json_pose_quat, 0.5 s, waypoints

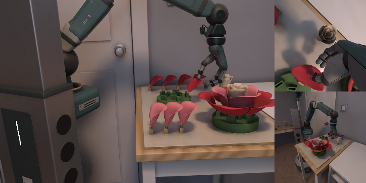R 326 -448 99, -26 54 -80, 34 -72 -60, 26, tips 15 26 124, 21 67 125, 4 66 125. Base. Camera -610 -664 329, 85 46 -27, 46 -88 -5
{"arm": {"position": [0.326, -0.448, 0.099], "rotation": [0.310, -0.925, -0.209, 0.070], "gripper": 0.026, "thumb": [0.015, 0.026, 0.124], "index": [0.021, 0.067, 0.125], "middle": [0.004, 0.066, 0.125]}, "base": [0.000, 0.000, 0.000]}

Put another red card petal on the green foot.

{"arm": {"position": [0.409, -0.440, 0.140], "rotation": [0.308, -0.924, -0.214, 0.071], "middle": [0.004, 0.067, 0.125]}}
